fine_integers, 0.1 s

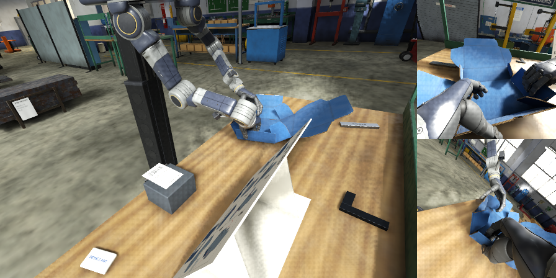R 455 -116 45, -2 19 -98, -8 98 19, 10, tips 15 45 122, 20 70 125, 4 70 124, -12 68 121, -28 71 109. L 417 79 58, 11 -69 -71, -99 -9 -7, 87, tips 15 9 124, 21 -95 126, 4 -91 125, -12 -92 121, -27 -92 108. Base. Camera 639 -867 521, -37 77 -53, 92 39 -8
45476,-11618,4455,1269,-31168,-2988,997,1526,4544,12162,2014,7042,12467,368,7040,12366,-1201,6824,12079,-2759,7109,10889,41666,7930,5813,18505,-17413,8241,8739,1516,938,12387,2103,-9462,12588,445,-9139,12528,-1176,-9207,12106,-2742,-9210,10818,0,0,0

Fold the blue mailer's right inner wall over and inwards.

45496,-11626,4522,1296,-31152,-3799,0,1865,6964,10836,1988,5256,11963,391,6481,12197,-1173,6519,12001,-2759,6910,10889,41692,7888,5770,18507,-17392,8228,8660,1465,795,12443,2105,-9464,12585,444,-9118,12527,-1243,-9138,12139,-2716,-9174,10840,-2,6,4
